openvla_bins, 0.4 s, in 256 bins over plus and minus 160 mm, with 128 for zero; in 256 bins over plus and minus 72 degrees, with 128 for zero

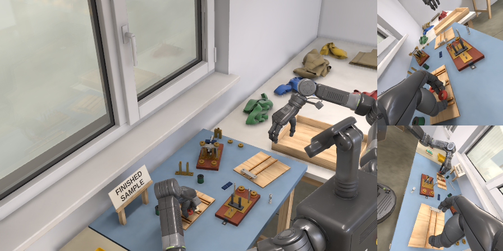R 388 46 1699, 4 84 54, -89 27 -36, 69, tips 15 5 125, 24 88 125, 6 89 125, -10 40 66, -22 39 59. L 0 322 1550, 5 82 57, -46 53 -71, 20, tips 15 -29 124, 24 -64 126, 6 -63 125, -10 -41 57, -22 -41 51. Base. Camera 1167, -4 -84 -54

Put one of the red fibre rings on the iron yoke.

128 128 128 128 128 128 184 128 128 128 128 128 128 128 128 128 128 128 128 128 128 128 169 105 132 127 105 113 13 128 127 127 128 128 128 128 128 128 128 127 127 128 128 128 128 128 128
